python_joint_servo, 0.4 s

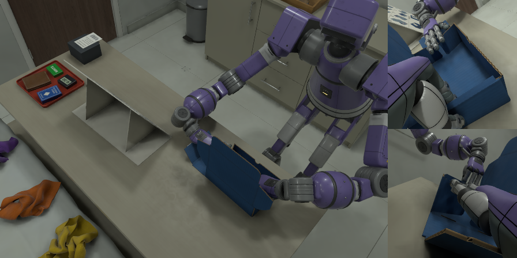R joints 58 27 -14 66 100 -92 -79, 490 -144 -7, -13 54 -83, 11 84 53, 30, tips 56 104 74, 27 143 97, 4 154 101, -18 144 98. L joints 74 32 -39 88 80 -84 -52, 520 99 47, 1 -1 -100, -3 100 -1, 3, tips 15 -25 123, 20 -43 123, 4 -43 123, -12 -46 120. Torso joints 389. Base. Camera 1121 340 1121, -45 -45 -77, -73 69 3
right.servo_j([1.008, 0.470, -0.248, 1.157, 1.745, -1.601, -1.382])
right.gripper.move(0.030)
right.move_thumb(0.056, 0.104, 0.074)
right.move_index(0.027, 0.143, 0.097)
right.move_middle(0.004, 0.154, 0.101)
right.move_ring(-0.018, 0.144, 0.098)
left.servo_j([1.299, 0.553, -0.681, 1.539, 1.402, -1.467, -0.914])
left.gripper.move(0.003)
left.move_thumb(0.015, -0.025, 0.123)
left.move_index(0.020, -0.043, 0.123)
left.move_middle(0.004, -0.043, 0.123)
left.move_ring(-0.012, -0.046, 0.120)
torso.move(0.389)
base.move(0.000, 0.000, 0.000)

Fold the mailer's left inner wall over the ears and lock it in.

right.servo_j([1.000, 0.510, -0.216, 1.315, 1.737, -1.587, -1.314])
right.gripper.move(0.025)
right.move_index(0.029, 0.133, 0.107)
right.move_middle(0.004, 0.154, 0.102)
right.move_ring(-0.019, 0.142, 0.100)
left.servo_j([1.288, 0.556, -0.682, 1.525, 1.400, -1.462, -0.929])
left.gripper.move(0.000)
left.move_thumb(0.017, -0.044, 0.118)
left.move_index(0.019, -0.030, 0.116)
left.move_middle(0.006, -0.034, 0.116)
left.move_ring(-0.012, -0.045, 0.119)
